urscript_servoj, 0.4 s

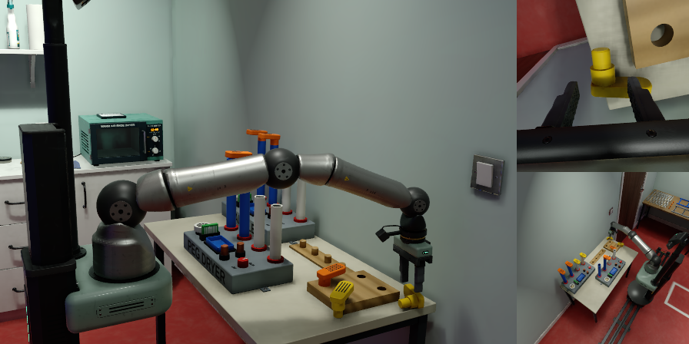R joints 17 72 -5 38 5 66 -11, 738 -236 74, 6 -1 -100, 17 99 0, 54. Torso joints 517. Base. Camera -239 -1198 662, 46 86 -22, 89 -47 2
servoj([0.3028, 1.2604, -0.0820, 0.6708, 0.0938, 1.1536, -0.1881])
rq_move(129)
set_torso([0.517])
set_base([0.000, 0.000, 0.0000])

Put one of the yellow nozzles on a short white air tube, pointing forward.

servoj([0.3058, 1.3353, -0.0746, 0.6577, 0.0970, 1.0589, -0.1973])
set_base([0.000, 0.000, 0.0001])
